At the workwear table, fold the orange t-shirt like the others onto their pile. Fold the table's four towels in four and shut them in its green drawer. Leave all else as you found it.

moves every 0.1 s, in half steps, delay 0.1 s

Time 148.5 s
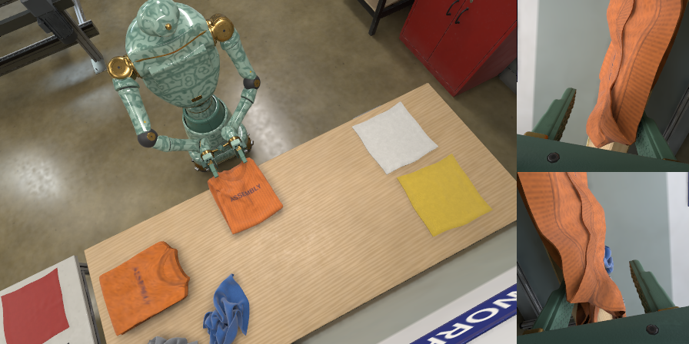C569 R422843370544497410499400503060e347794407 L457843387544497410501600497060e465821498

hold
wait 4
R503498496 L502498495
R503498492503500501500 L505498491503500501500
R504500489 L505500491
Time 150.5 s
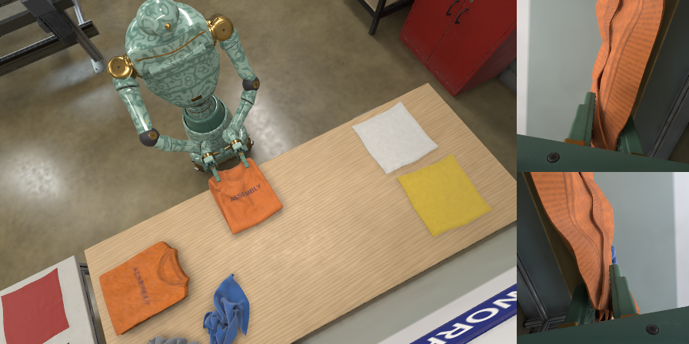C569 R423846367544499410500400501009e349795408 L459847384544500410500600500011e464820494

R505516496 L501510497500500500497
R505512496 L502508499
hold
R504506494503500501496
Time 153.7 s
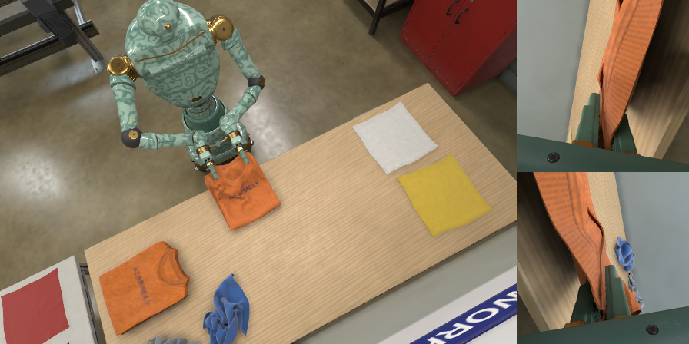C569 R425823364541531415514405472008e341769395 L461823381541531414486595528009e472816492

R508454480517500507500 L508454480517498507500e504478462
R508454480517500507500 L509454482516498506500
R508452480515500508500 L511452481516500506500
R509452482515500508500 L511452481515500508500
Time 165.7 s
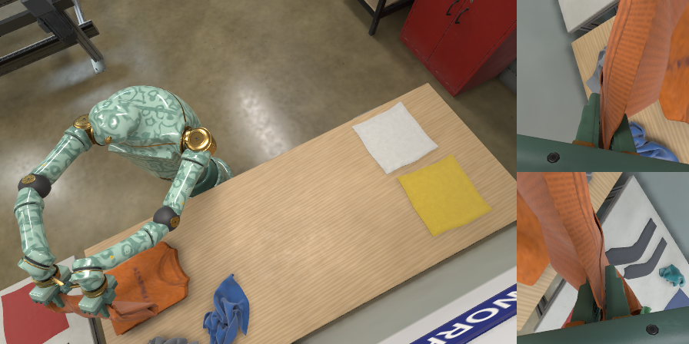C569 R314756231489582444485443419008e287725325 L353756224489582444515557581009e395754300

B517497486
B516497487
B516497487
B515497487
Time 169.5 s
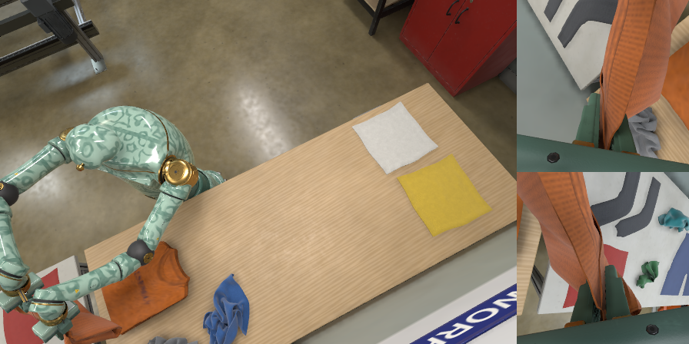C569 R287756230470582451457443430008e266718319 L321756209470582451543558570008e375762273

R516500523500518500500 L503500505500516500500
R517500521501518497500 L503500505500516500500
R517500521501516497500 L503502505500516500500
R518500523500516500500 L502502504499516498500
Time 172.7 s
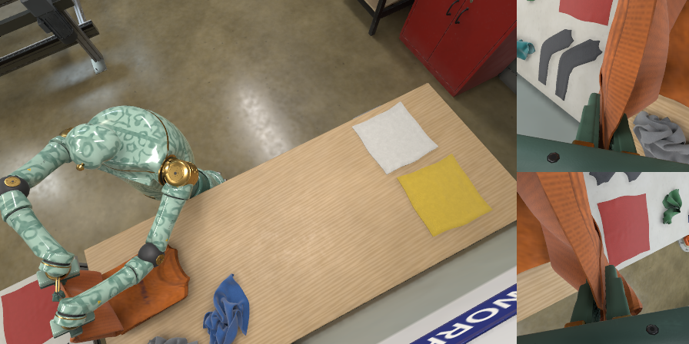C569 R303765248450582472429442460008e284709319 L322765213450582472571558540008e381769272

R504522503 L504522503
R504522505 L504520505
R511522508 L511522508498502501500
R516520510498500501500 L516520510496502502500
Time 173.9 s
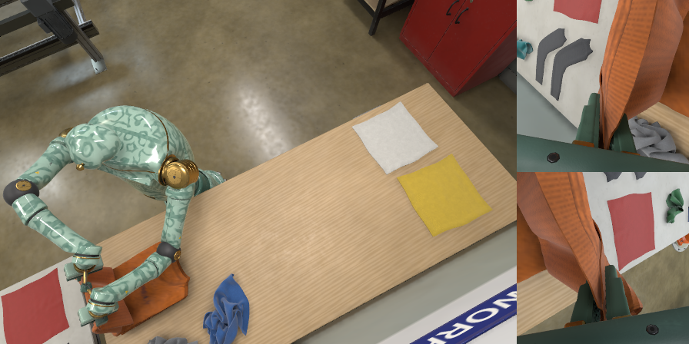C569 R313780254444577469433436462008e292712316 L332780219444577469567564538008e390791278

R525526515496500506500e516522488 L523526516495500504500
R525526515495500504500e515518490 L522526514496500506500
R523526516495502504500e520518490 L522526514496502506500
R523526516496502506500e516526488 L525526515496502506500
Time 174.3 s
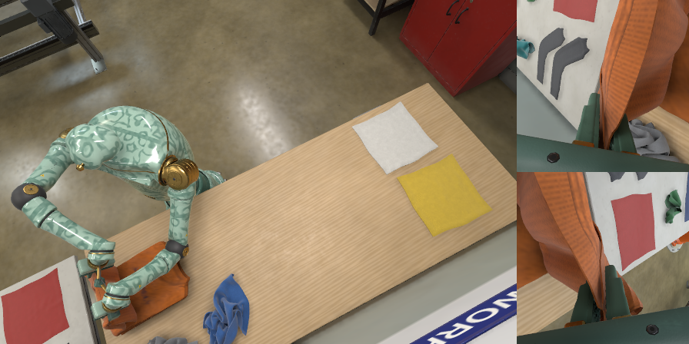C569 R318786257441573467436432465008e296717314 L338786222440573467564568535008e394799282

R521522512496500506500e511530486 L522524514498500505500
R520520510496500506500e513526489 L519522511498500505500
R517520512496500506500e512530488 L517520512495500504500
R518520514496500506500e510530489 L517518512496502506500
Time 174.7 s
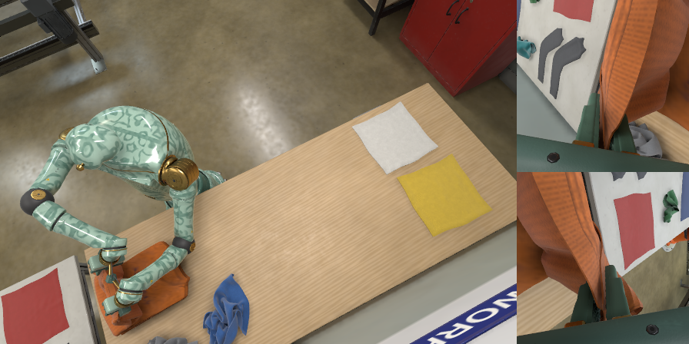C569 R322791259437570465439428466008e299723311 L342791224438570465561572534008e398806287

R519520511e518524491 L517518512496502506500
R518518509497500504500e517520494 L516516510
R510510506497500504500e511516495 L510510506499500503500
R504502503 L504502503
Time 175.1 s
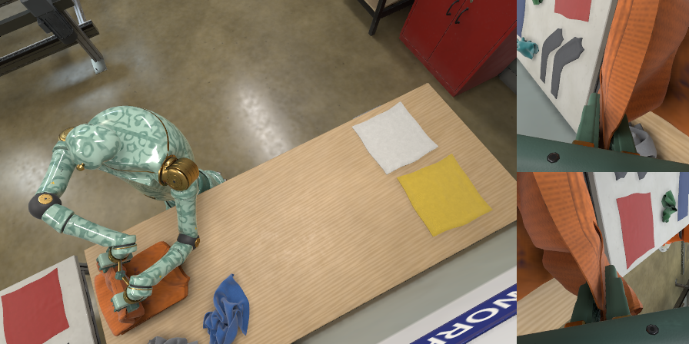C569 R326795261435567464441426467008e301727309 L345795226435567464559574533008e401810291

hold
hold
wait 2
L498500501
R499500498 L498500501498500501500
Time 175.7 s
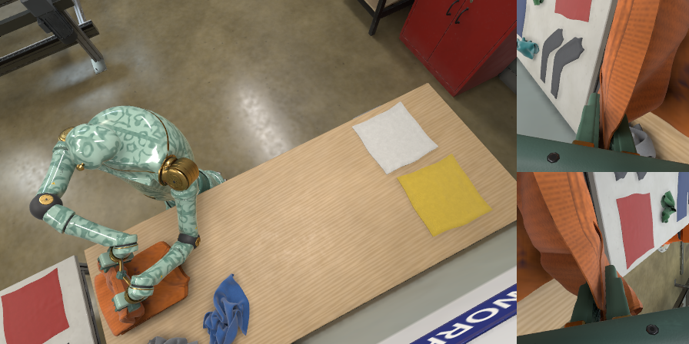C569 R326795261435567464441426467008e301728309 L345795226435567464558574533008e401810292

L498498501
hold
R499498503
hold
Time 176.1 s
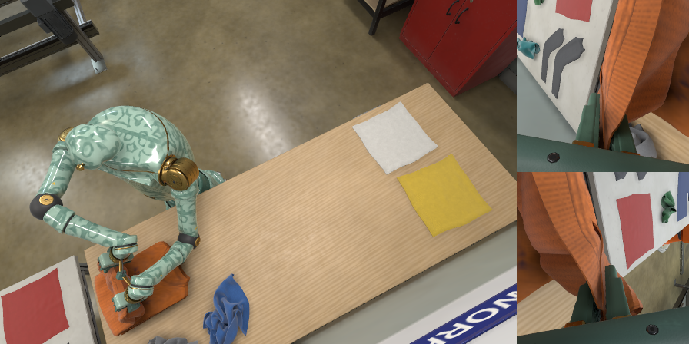C569 R326795261435567464441426467008e301728309 L345795226435567464558574533008e400811292

hold
R498498501 L497498499 B499501500
R497498499
R495498498 L495498498 B498502500
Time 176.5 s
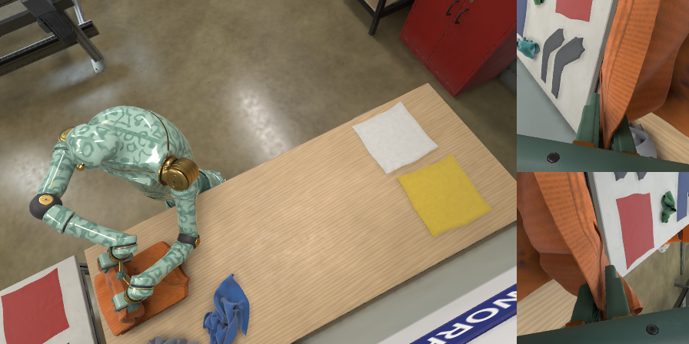C569 R326795261435567464441426467008e301728309 L345795226435567464558574533008e400810292

R491500495 L492500497 B497503500
R491500495 L490500498 B496504500
R489498496 L489498496 B495504500
R487498495 L488498493 B494505500
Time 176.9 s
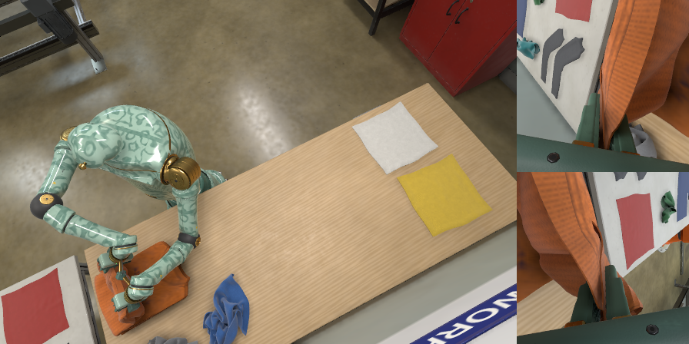C569 R325795261435567464441426467008e302728310 L345795226435567464558574533008e401810292

R484498494 L486498494 B494506500
R483500493 L483498493 B493507500
R482500491 L482498491 B492507500
R480498492 L480498492 B492508499
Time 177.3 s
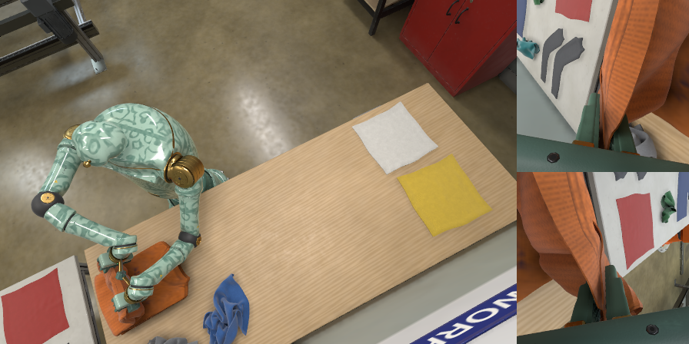C569 R325795261435567464441426467008e302728312 L345795226435567464558574533008e402808293

R478496491 L479498493 B491508499
R479498488 L479498488 B490509500
R478498491 L477496489 B490509500
R477498489 L477498489e478490495 B490510500
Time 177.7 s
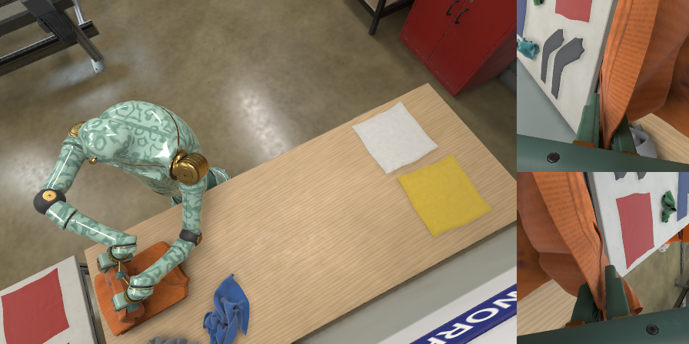C569 R325795261435567464441426467008e303729314 L345795226435567464558574533008e404806294

R472500487 L474498488 B489510500
R472500487 L473498486 B489510500
R474498488 L472498487 B489511500
R473498486 L472498487 B488511499
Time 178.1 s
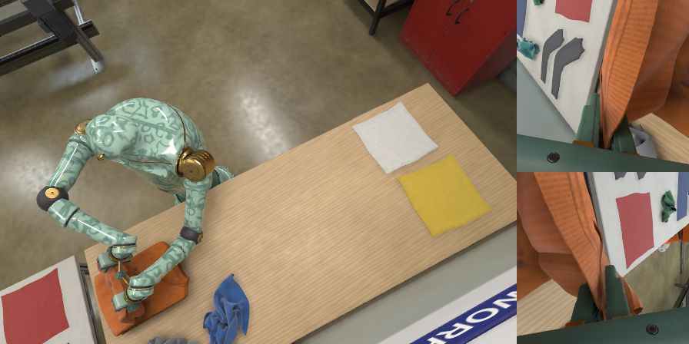C569 R325795261435567464441426467008e304730317 L344795226435567464559574533008e406804296

R472498484 L473498486 B488511499
R469498486 L472496487 B488512500
R469498486 L471498485 B487512500
R471498485 L471498485 B487512500
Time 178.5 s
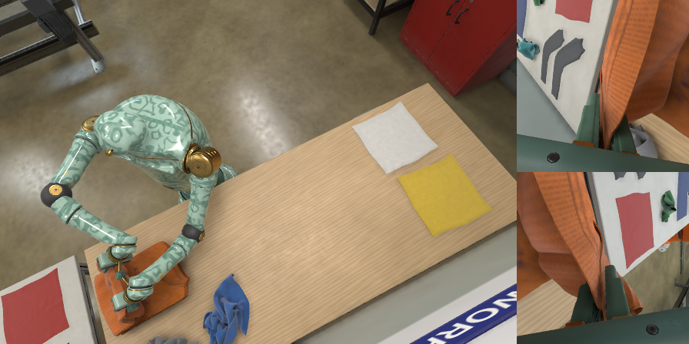C569 R325795261435567464441426467008e306732321 L344795226435567464559574533008e409800298

R472498487 L472496487 B488511500
R469498486 L471498485 B488511500
R469498486 L471498485 B487512500
R472498487 L473498486 B488512499
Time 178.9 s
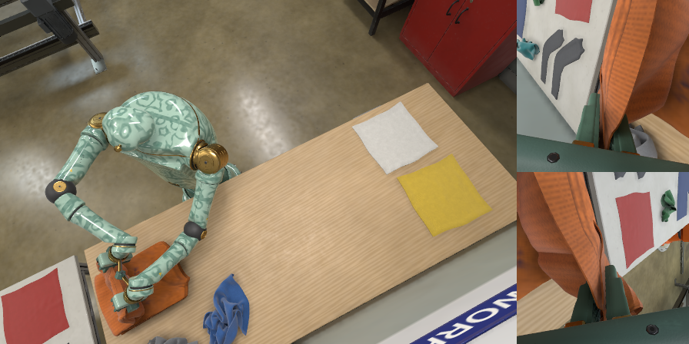C569 R325795261436567464441426467008e308733325 L344795226435567464559574533008e412796299

R472498487 L473498486 B488511499
R471500485 L471498485 B488511500
R472498487 L472498487 B488511500
R474498488 L474496488 B489510500
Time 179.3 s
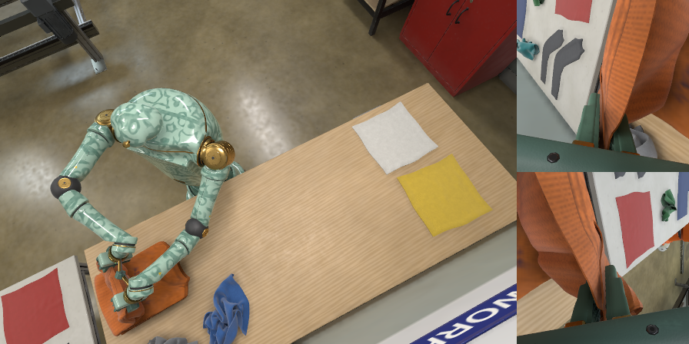C569 R325795261435567464441426467008e311735329 L344795226435567464559574532008e415790301

R477498489 L477498489498498501500 B489510500
R474500488 L476498487 B490510500
R477498489 L477498489 B490509500
R477498489 L480498490 B490509500
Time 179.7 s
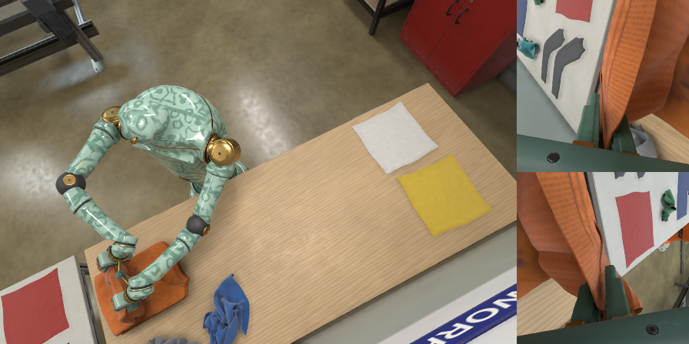C569 R325795261435567464441426467008e313736332 L344795226435567464558574533008e417786302

R478498491 L480496492 B491509500
R480498492 L482496491 B492508499
R483498493 L482498491 B493507500
R483498493 L481500493 B493506500
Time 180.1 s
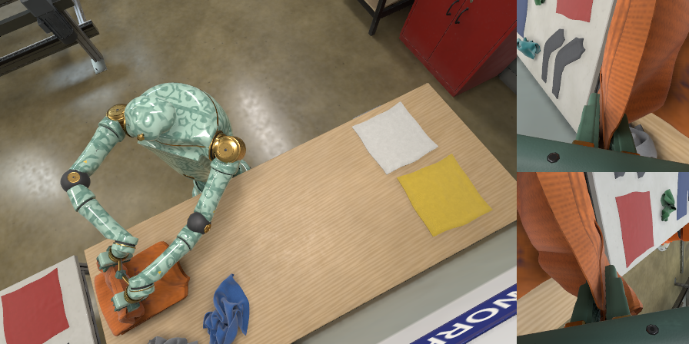C569 R325795261435567464441426467008e316737335 L344795227435567464558574533008e419781303

R486498494 L486496494 B494506500
R487498495 L488498494 B494505500
R488498494499500503500 L490498494 B495504500
R490498498 L491498495 B496504500
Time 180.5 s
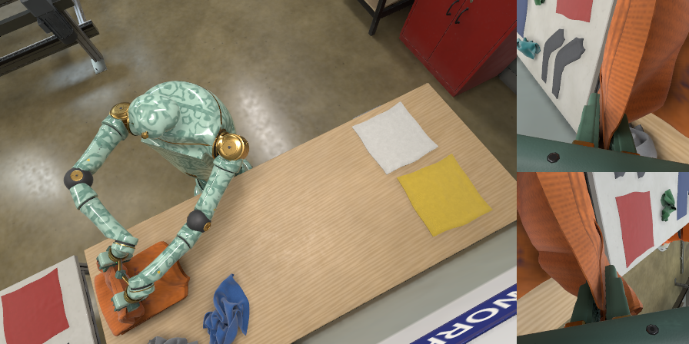C569 R325795261435567464442426467008e318738337 L344795227435567464558574533008e420776304

R492498497 L492496497 B497503500
R496498497500500500500 L495500498 B498502500
R497498499 B498502500
hold
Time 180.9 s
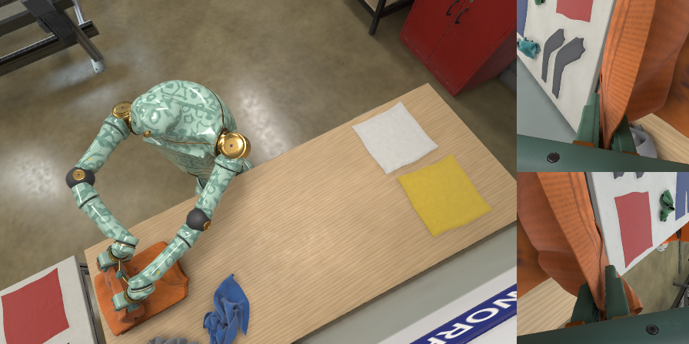C569 R325795261435567464442426467008e319738337 L344795227435567464558574533008e421774305

L501496502
hold
hold
hold
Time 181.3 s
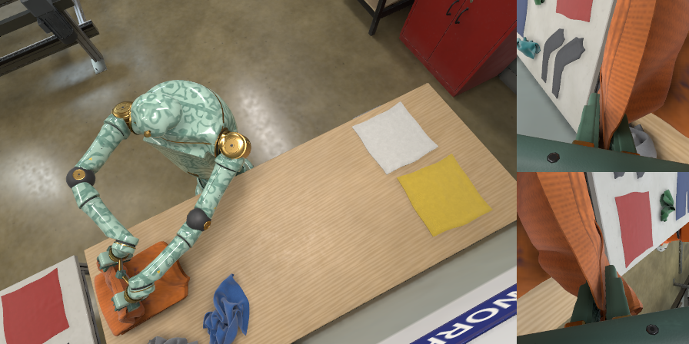C569 R325795261435567464442426467008e319738337 L344795227435567464558574533008e421774305

R510506506499500503500 L510506506499500503500
R518516509495500504500 L518516509497500504500
R522522509496500506500 L522522509496500506500
R520520510496500506500 L522520509496500506500
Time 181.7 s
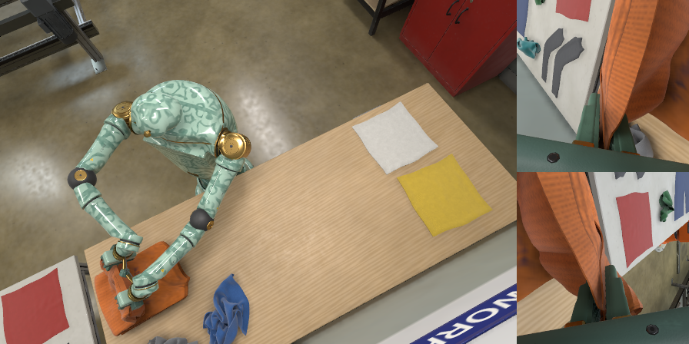C569 R328798263433564463444424468008e321740337 L347798228434565462556576532008e424782306

R520520510496500506500 L520520510496500506500
R520520510496500506500 L520520510496500506500
R521522512496500506500 L521522512496502506500
R522524514496502506500 L522524514496502506500
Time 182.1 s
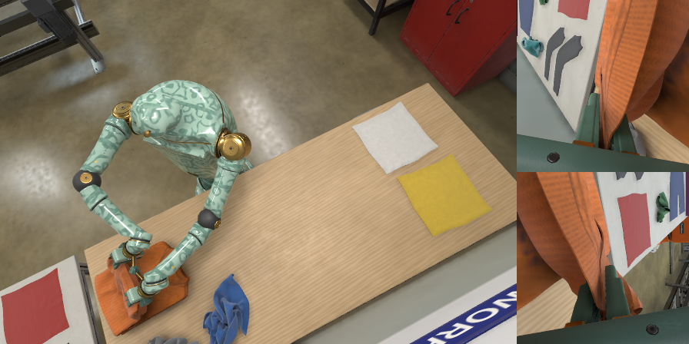C569 R332803265431560461447420470008e324742335 L352803230431561461553579530008e428791309

R522524514496502506500 L522526514496500506500
R524526513496500506500 L522526514495500507500
R524526513496500506500 L520524515495500507500
R522526514496500506500 L522526514496500506500
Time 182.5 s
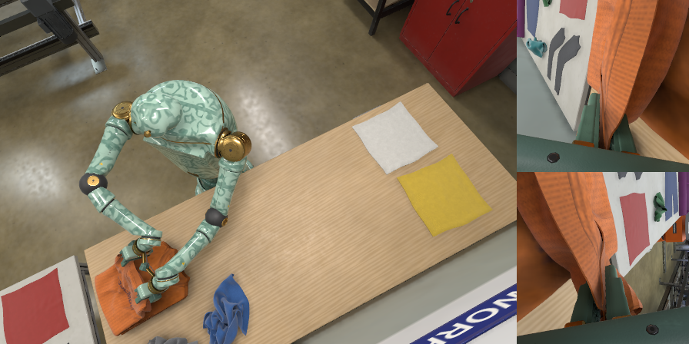C569 R337809268428556460451417472008e329745334 L357808233428556459549583527008e433801313

R522524514496500506500 L522526514497502508500
R522526514496500506500 L522526514497502508500
R522526514495500507500e522524496 L522524514495500507500
R522522514496500506500e514532498 L520522513496500506500
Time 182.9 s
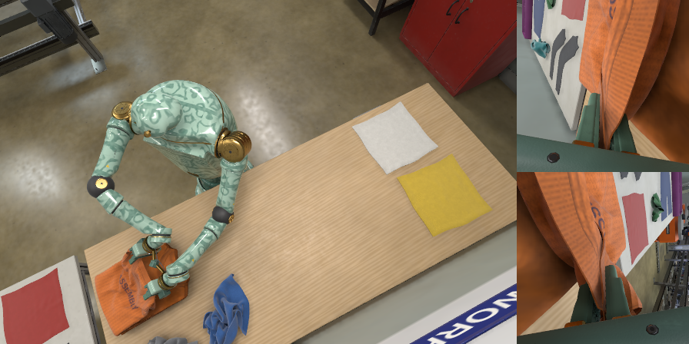C569 R342814270425551458455414475008e334749333 L362814235425552458545586525008e438808318

R515514508497500504500e506526499 L511514508
L504504503
L501500502498500501500
L501498502
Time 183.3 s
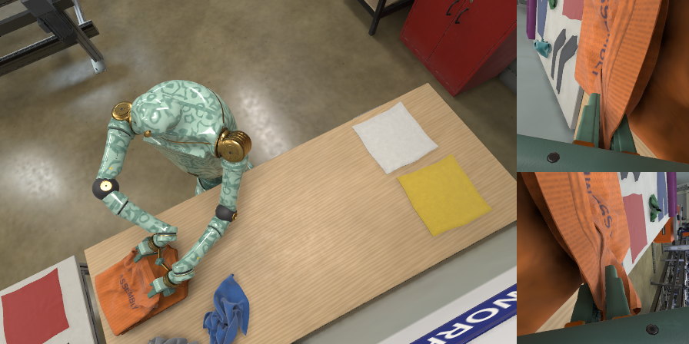C569 R344816271425550458456413476008e335753332 L363816236425550458544587525008e440810320

hold
hold
hold
R508508507497500504500e504516500 L507508505497500504500
R517518512496500506500e511534499 L516518510496500506500
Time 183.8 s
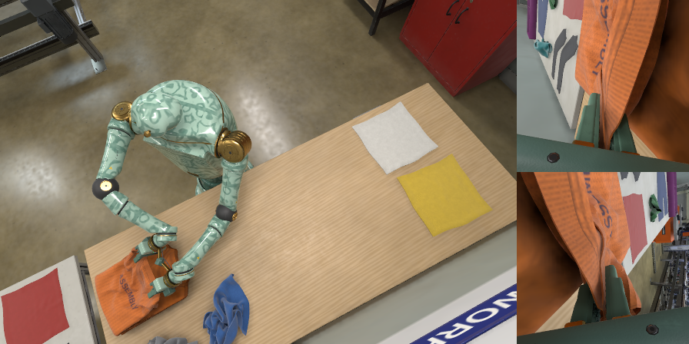C569 R344816271424550457457413476008e335754332 L364816237424550457543587524008e441810321

R521522512495500509500e518536500 L521524512497500508500
R520522510495500509500e519536502 L521522512495500509500
R521522512495500507500e517540503 L520520513495502507500
R520522513495500507500 L518522514495502507500
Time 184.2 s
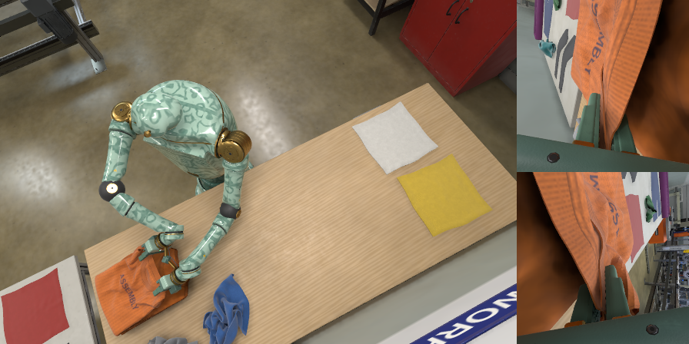C569 R348821274422544456461410478008e339762333 L368822239422544456539590522008e445815325

R520522513497500508500 L519522511495500509500
R519520511495500509500e522532505 L520520510497500508500
R519518511495500507500e517534507 L519516511496500506500
R516514510495500507500e517530507 L514514511495500507500
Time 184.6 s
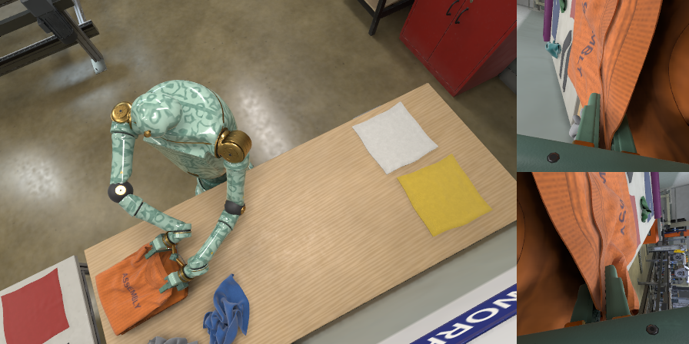C569 R352826276419539455466408481008e344769334 L372826241420539455534592519008e449819330

R513512509496500506500e518524505 L513512509495500509500
R515512508496500506500 L513514509497500508500
R515514508496500506500 L515514508496500506500
R512512507495500507500e518524509 L513510509495500507500
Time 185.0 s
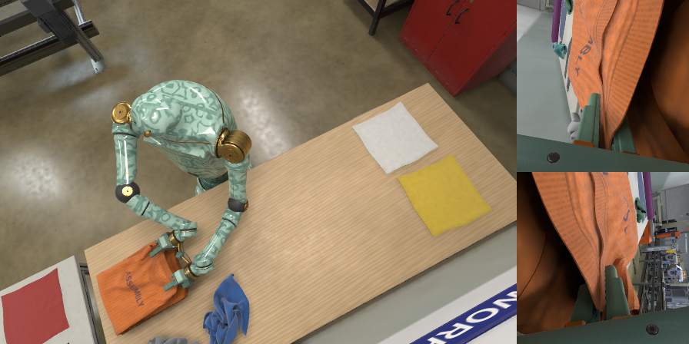C569 R356829278418534454471406484008e348774335 L375829243418534454529594517008e452822333

R508506507e510520506 L508506507
R502500504499500503500
hold
hold
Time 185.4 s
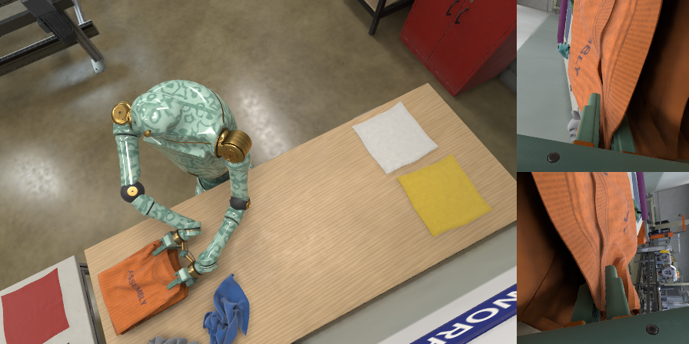C569 R357831279417531454473405485008e349776336 L377831244417531453527595515008e453822335

hold
R500498500500500500504 L500496500
R500496500500500500508 L500496500500500500508
L501496502e494502501
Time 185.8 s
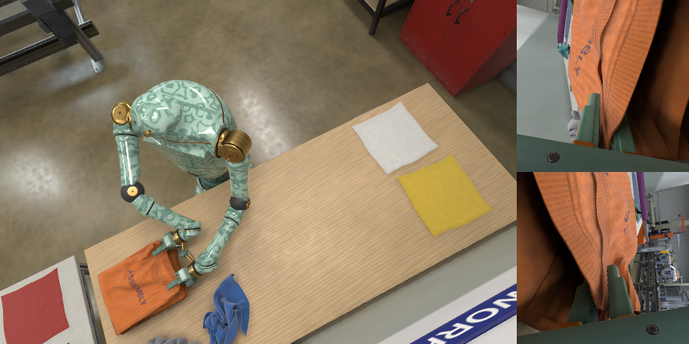C569 R357831279417531454473405485016e349776336 L377831244417531453527595515015e453822335

R501496502500500500508 L499494503500500500509
R501496502
R500496500 L500498500
hold
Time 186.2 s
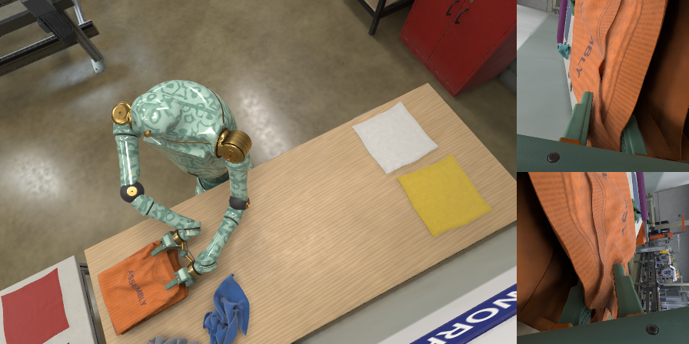C569 R357830279417531454473405485024e349776335 L376830244417531453527595515024e452822335

hold
hold
B498502500
B492507500
B484514500
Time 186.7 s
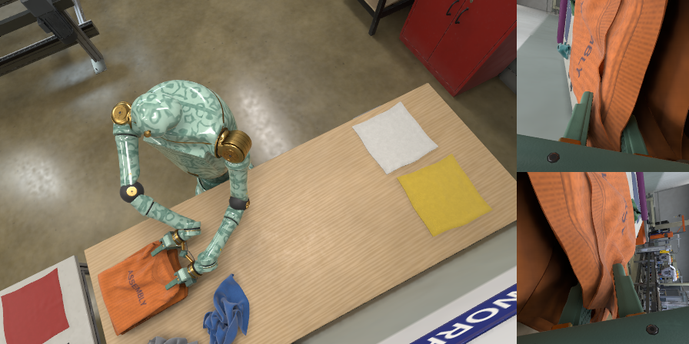C569 R357830279417531454473405485024e350776336 L377830244417531453527595515024e453822336

B477520499
B472525499
B468528499
B467529499
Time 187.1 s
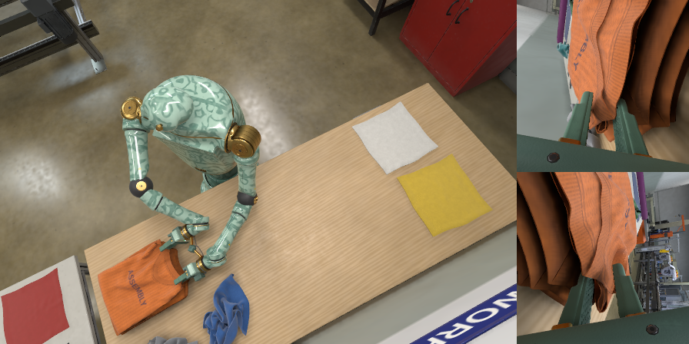C569 R370830286417531454473405485024e364775344 L389830251417531453527595515024e467822343

B470527500
B475522500
L497500499 B482515499
B491508499
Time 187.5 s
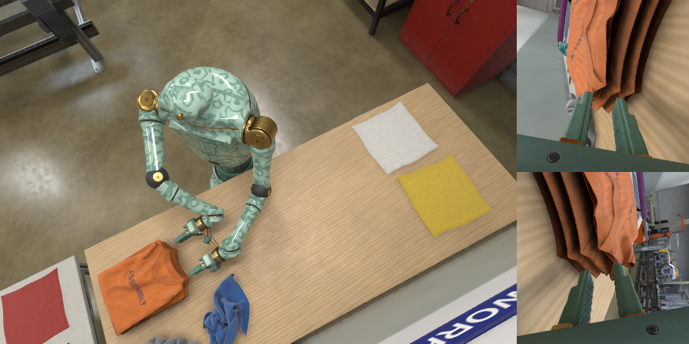C569 R384830294417531454473405485024e376776351 L403830259417531453527595515024e479822350

hold
hold
hold
hold
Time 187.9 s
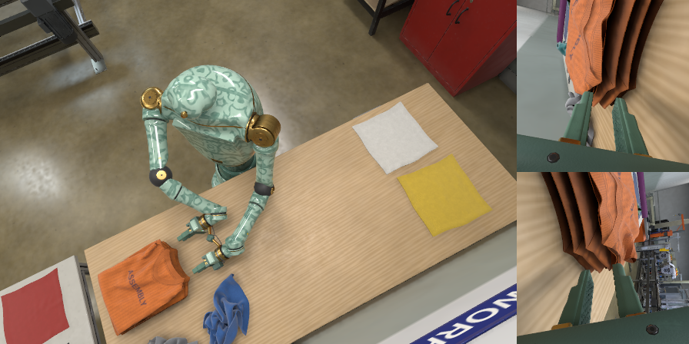C569 R385830295417531454473405485024e377776352 L404830260417531454527595515024e480822351

R497480508500504491504 L512480507510488502503
R493464512498508483507 L523462511520476504507
R490454516497510479500 L528452513522472505500
R491454518499512479503 L528452513522472505503
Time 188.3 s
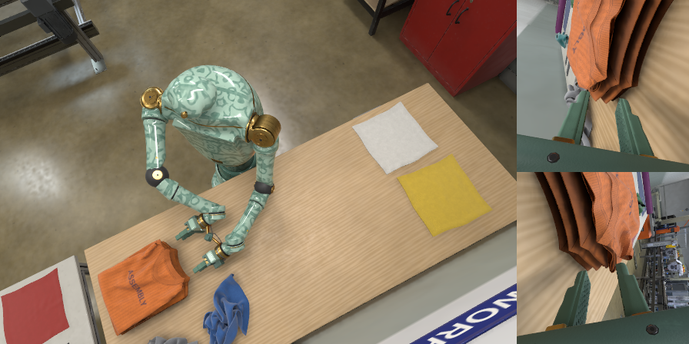C569 R384825296418537457465407487031e371769350 L408825261422534448523594526031e479824355

R493454517499512480500 L529454510523472507500
R493456517499512480503 L529454510523472507503e461502516
R493456517499512479500e472440498 L530454512524470504500
R493456517499512479503e476434501 L529454515524470504503
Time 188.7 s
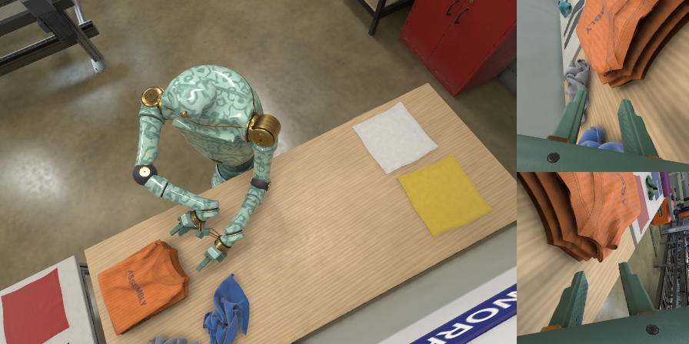C569 R382816300421549463450414491037e365757349 L414815264432541439512588546037e472825359

R493454517499512480500e475438503 L529452515524472504500
R492456515499510480500 L531456514524472504500
R492466511499510480500 L528466513522472505500e468488493
R493476508499512480500 L526476516522472505500e485492492
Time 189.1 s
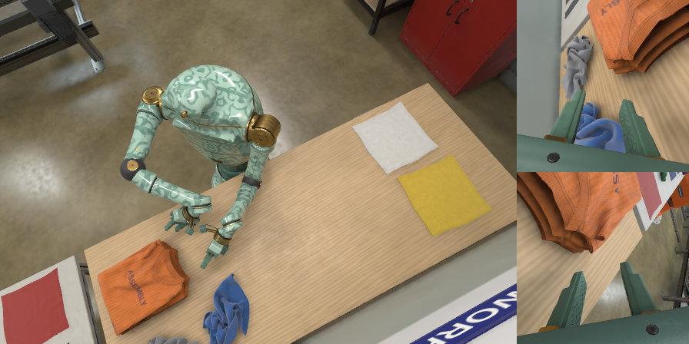C569 R381806303427561468437422496040e358746350 L421806267444550434498579562040e463822358

R493482508499512480500 L527480518523472507500e489492490
R493482508499510480503 L527482518524472504503e485488487
R492480506499510479500 L525482519524472504500e480486485
R492482506499510479500 L525480519522472505500e475484485
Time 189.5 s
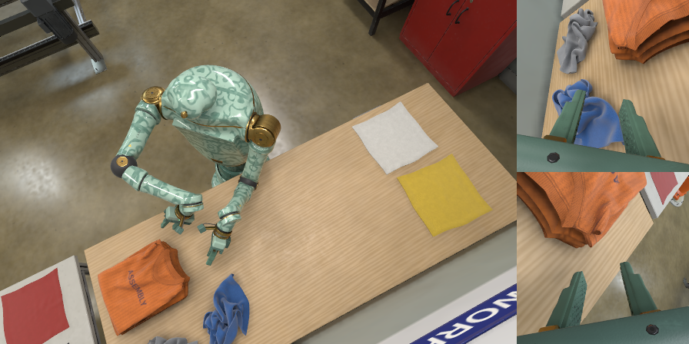C569 R379802305435571473426433502043e352743352 L427801270456560433481567572043e460820356

R493482508499510480500 L525482519522472505500e469482486
R495482507498510483500 L524482517522474505500e472480484
R497488504499506489500 L515488513514484502500e511492477
Le553504468
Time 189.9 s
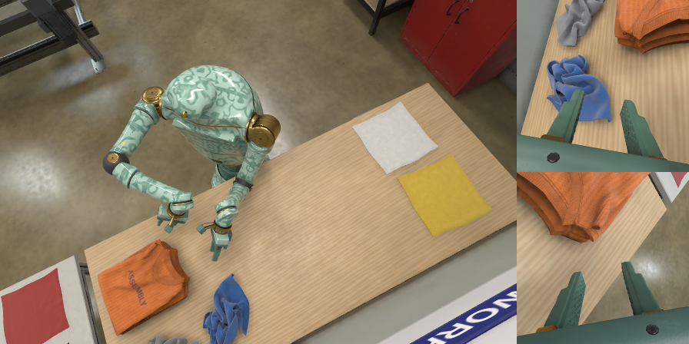C569 R378799306444579477418444508043e346741354 L432798274467569436464554576043e458817353

Le577508461
Le584502457
Le588494457
L497500504e592486456
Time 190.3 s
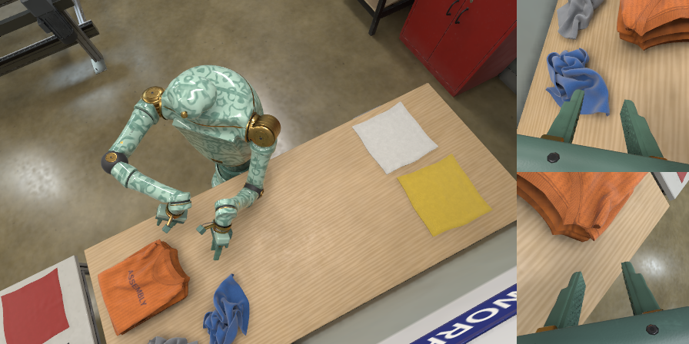C569 R378799306444580477417444508043e346741354 L432798274468570435463554576043e475818344

Le591476454
Le591466454
Le589456455
L499500503e586448456
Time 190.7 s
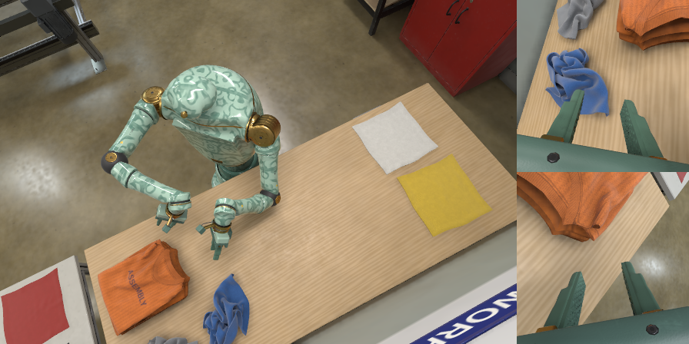C569 R378799306444580477417444508043e346741354 L432797274468569435463554576043e494811334

Le579442457
R499494503500502496500 L507498505508496503500e560442462
R495488504498506487500 L518490514515486504500e530454470
R492482506498510481503 L523482520520478506503e506466475
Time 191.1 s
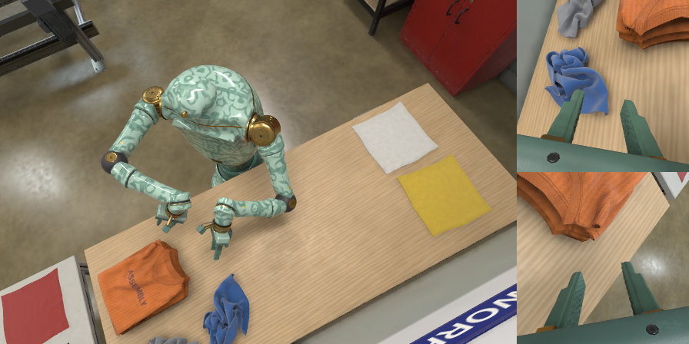C569 R378798306446581478416446509043e344741354 L433797275470571437460551576043e506800326

R493480508499510480500 L524480522522474505500e498470477
R495480507499510480500 L524480522524472504500
R496482506499510480500 L524482522524474504500
R494482505499510480500 L524482522524474504500e526436472
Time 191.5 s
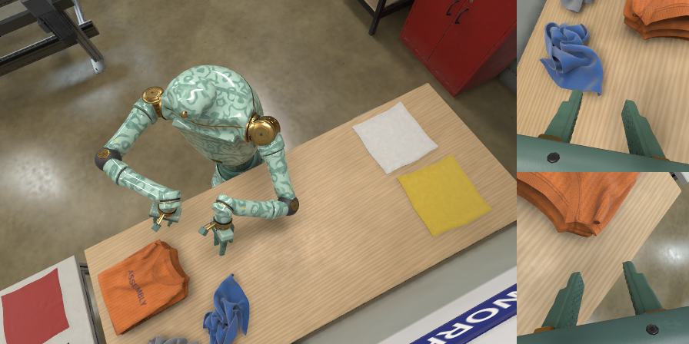C569 R376794307457588481410460516046e338740357 L438793280479580444444537574046e507792321

R494480505499510480500 L524482522524472504500e533424473
R495480507499512480503 L526480521524472504500e533422477
R495480507498510481500 L527480523525474506500
R494480505497510479500 L525480524525474506503
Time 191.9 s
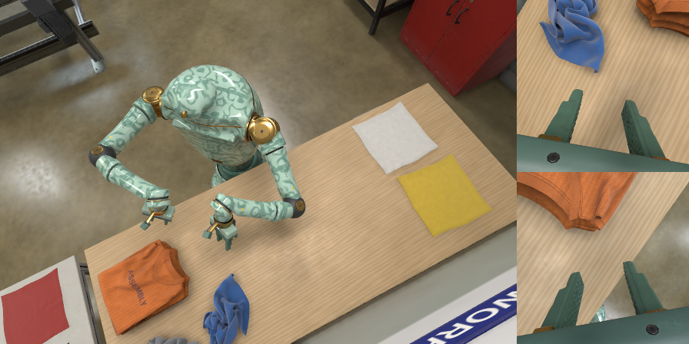C569 R375790308469594483407473524049e332739361 L444789284486588455428523566046e514776316

R495480507499510479500 L525480524522472505500
R495480507499510480500 L523480524522472505500
R495478504499510480500 L523480524524474504500
R495478504499510480500 L525480524525472506500
